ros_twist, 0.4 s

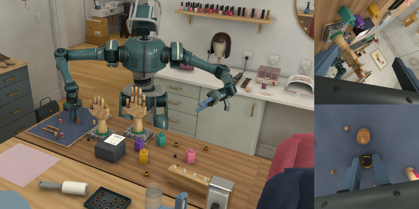R 349 -432 24, -1 0 -100, 78 -63 -1, 21. L 545 304 212, 37 -85 -38, 72 0 70, 100. Base. Camera 2016 -13 960, -89 5 -45, 4 100 3

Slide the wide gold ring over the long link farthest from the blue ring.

right_twist: {linear: {x: 0.029, y: 0.036, z: 0.133}, angular: {x: 0.00, y: 0.00, z: 0.04}}
right_gripper: {position: 0.000}
left_twist: {linear: {x: 0.000, y: 0.000, z: 0.000}, angular: {x: 0.00, y: 0.00, z: 0.00}}
left_gripper: {position: 0.100}
cmd_vel: {linear: {x: 0.000, y: 0.000}, angular: {z: 0.000}}
